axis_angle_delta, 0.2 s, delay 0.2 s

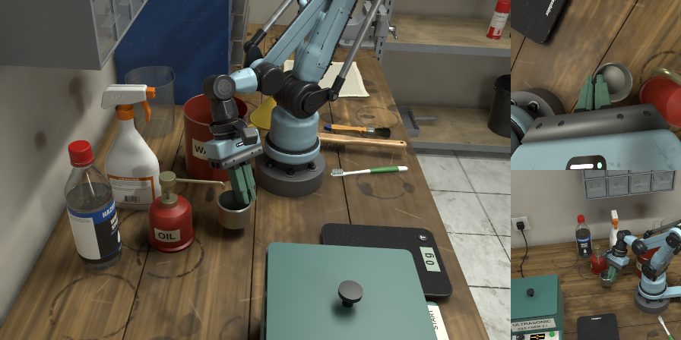R 92 169 73, -28 32 -91, 75 66 0, 7. Camera 74 904 679, 0 -80 -59, -100 -4 4

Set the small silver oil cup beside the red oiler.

position: 1.4 1.7 -2.4; rotation: -0.02 0.05 -1.00 2.7; gripper: 0.0
